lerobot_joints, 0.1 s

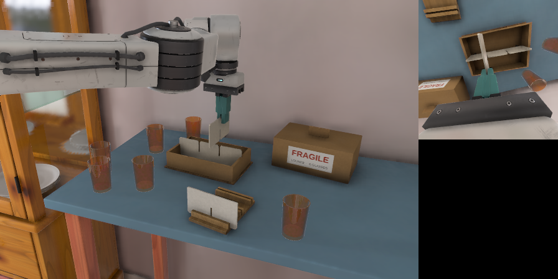R joints 45 85 -86 72 85 -92 28, 957 -181 141, 0 0 -100, 2 100 0, 2. Torso joints 409. Base. Camera 136 -533 461, 83 40 -39, 43 -90 0
{"j1.pos": 45.2, "j2.pos": 85.3, "j3.pos": -86.4, "j4.pos": 71.6, "j5.pos": 84.7, "j6.pos": -92.0, "j7.pos": 27.6, "grip.pos": 2, "t1.pos": 409.3, "forward.pos": 0.0, "left.pos": 0.0, "turn_left.pos": 0.0}

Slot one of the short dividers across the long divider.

{"j1.pos": 45.2, "j2.pos": 84.9, "j3.pos": -86.6, "j4.pos": 71.7, "j5.pos": 84.3, "j6.pos": -91.6, "j7.pos": 27.5, "grip.pos": 0, "t1.pos": 409.3, "forward.pos": 0.0, "left.pos": 0.0, "turn_left.pos": 0.0}
